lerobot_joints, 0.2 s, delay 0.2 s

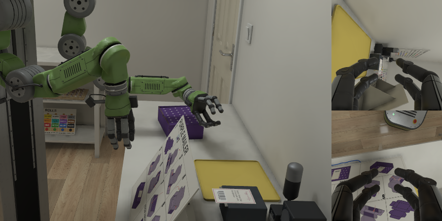R joints 2 -34 89 65 70 -152 -41, 456 -188 215, 10 11 -99, -27 96 8, 30, tips 19 -23 146, 18 23 146, -18 22 147, -18 -22 147. L joints 27 -12 45 55 101 -78 115, 627 220 179, 77 -61 -18, 14 -11 98, 34, tips 18 25 147, 18 -25 147, -18 -25 147, -18 25 147. Torso joints 744. Base. Camera 904 -1113 689, -31 89 -34, 94 35 5
{"right_j1.pos": 2.3, "right_j2.pos": -34.0, "right_j3.pos": 89.2, "right_j4.pos": 64.9, "right_j5.pos": 70.3, "right_j6.pos": -151.8, "right_j7.pos": -40.9, "right_grip.pos": 24, "right_thumb_x.pos": 18.8, "right_thumb_y.pos": -22.9, "right_thumb_z.pos": 146.4, "right_index_x.pos": 18.4, "right_index_y.pos": 22.9, "right_index_z.pos": 146.4, "right_middle_x.pos": -18.4, "right_middle_y.pos": 22.3, "right_middle_z.pos": 146.9, "right_ring_x.pos": -18.4, "right_ring_y.pos": -22.4, "right_ring_z.pos": 146.7, "left_j1.pos": 27.2, "left_j2.pos": -11.5, "left_j3.pos": 45.3, "left_j4.pos": 55.3, "left_j5.pos": 101.5, "left_j6.pos": -78.0, "left_j7.pos": 115.4, "left_grip.pos": 27, "left_thumb_x.pos": 18.2, "left_thumb_y.pos": 25.1, "left_thumb_z.pos": 146.5, "left_index_x.pos": 18.4, "left_index_y.pos": -24.8, "left_index_z.pos": 146.7, "left_middle_x.pos": -18.4, "left_middle_y.pos": -25.0, "left_middle_z.pos": 146.8, "left_ring_x.pos": -18.4, "left_ring_y.pos": 25.0, "left_ring_z.pos": 146.7, "t1.pos": 743.6, "forward.pos": 0.0, "left.pos": 0.0, "turn_left.pos": 0.0}

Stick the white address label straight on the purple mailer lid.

{"right_j1.pos": 1.7, "right_j2.pos": -34.0, "right_j3.pos": 89.3, "right_j4.pos": 64.9, "right_j5.pos": 70.0, "right_j6.pos": -151.8, "right_j7.pos": -40.5, "right_grip.pos": 24, "right_thumb_x.pos": 18.8, "right_thumb_y.pos": -22.9, "right_thumb_z.pos": 146.5, "right_index_x.pos": 18.4, "right_index_y.pos": 22.5, "right_index_z.pos": 147.0, "right_middle_x.pos": -18.4, "right_middle_y.pos": 22.6, "right_middle_z.pos": 147.0, "right_ring_x.pos": -18.4, "right_ring_y.pos": -22.7, "right_ring_z.pos": 146.8, "left_j1.pos": 27.5, "left_j2.pos": -11.1, "left_j3.pos": 45.1, "left_j4.pos": 54.9, "left_j5.pos": 101.9, "left_j6.pos": -78.4, "left_j7.pos": 115.3, "left_grip.pos": 27, "left_thumb_x.pos": 18.1, "left_thumb_y.pos": 25.2, "left_thumb_z.pos": 146.5, "left_index_x.pos": 18.4, "left_index_y.pos": -24.9, "left_index_z.pos": 146.6, "left_middle_x.pos": -18.4, "left_middle_y.pos": -24.7, "left_middle_z.pos": 146.8, "left_ring_x.pos": -18.4, "left_ring_y.pos": 25.1, "left_ring_z.pos": 146.6, "t1.pos": 743.6, "forward.pos": 7.9, "left.pos": -59.6, "turn_left.pos": -5.7}
